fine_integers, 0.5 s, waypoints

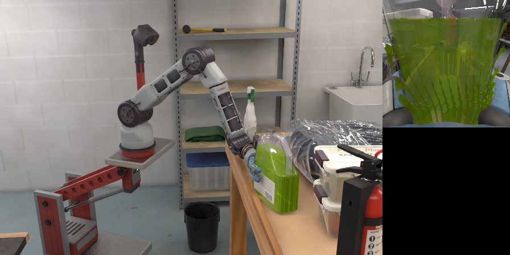R 958 -248 106, 69 -72 -9, -72 -69 2, 102, tips 18 -59 147, 18 58 147, -18 58 147, -18 -60 146. Base. Camera 1203 -1557 702, -37 88 -31, 92 38 -2
95793,-24770,10595,18320,-7700,16641,10152,1845,-5911,14667,1842,5841,14707,-1842,5850,14704,-1842,-6005,14637,0,0,0

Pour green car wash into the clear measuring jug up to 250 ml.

95644,-24480,10602,18294,-7709,16643,8592,1845,-5152,14764,1842,4920,14806,-1842,4919,14802,-1842,-4734,14755,-3,-3,-5
